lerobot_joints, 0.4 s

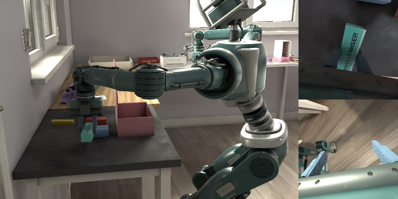R joints 30 110 -27 113 108 -87 13, 314 -475 143, 0 0 -100, 0 -100 0, 110. L joints 102 71 -104 92 94 -88 -43, 453 433 69, -1 0 -100, -89 -46 1, 35. Torso joints 253. Base. Camera -206 1312 480, 41 -87 -26, -91 -42 -1
{"right_j1.pos": 29.5, "right_j2.pos": 110.2, "right_j3.pos": -27.1, "right_j4.pos": 113.0, "right_j5.pos": 107.6, "right_j6.pos": -86.8, "right_j7.pos": 13.0, "right_grip.pos": 100, "left_j1.pos": 102.3, "left_j2.pos": 71.4, "left_j3.pos": -104.1, "left_j4.pos": 91.7, "left_j5.pos": 94.1, "left_j6.pos": -87.9, "left_j7.pos": -42.7, "left_grip.pos": 32, "t1.pos": 253.2, "forward.pos": 0.0, "left.pos": 0.0, "turn_left.pos": 0.0}

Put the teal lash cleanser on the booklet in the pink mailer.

{"right_j1.pos": 29.5, "right_j2.pos": 110.1, "right_j3.pos": -27.1, "right_j4.pos": 113.0, "right_j5.pos": 107.6, "right_j6.pos": -86.7, "right_j7.pos": 12.9, "right_grip.pos": 100, "left_j1.pos": 104.4, "left_j2.pos": 86.6, "left_j3.pos": -100.8, "left_j4.pos": 111.8, "left_j5.pos": 92.2, "left_j6.pos": -93.0, "left_j7.pos": -36.5, "left_grip.pos": 30, "t1.pos": 253.2, "forward.pos": -0.1, "left.pos": 0.0, "turn_left.pos": 0.0}
